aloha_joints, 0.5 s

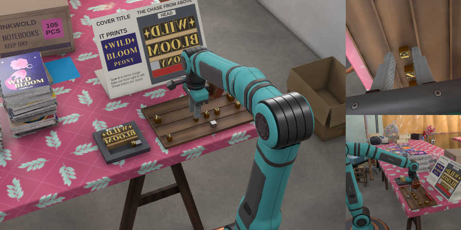R joints 2 -12 126 0 67 88, 501 -14 51, 0 0 -100, 100 1 0, 27. Camera -857 647 1378, 69 -29 -66, -40 -92 -1
[0.032, -0.217, 2.193, 0.002, 1.163, 1.530, 0.25]

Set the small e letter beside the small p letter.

[0.030, -0.204, 2.218, 0.002, 1.126, 1.544, 0.25]
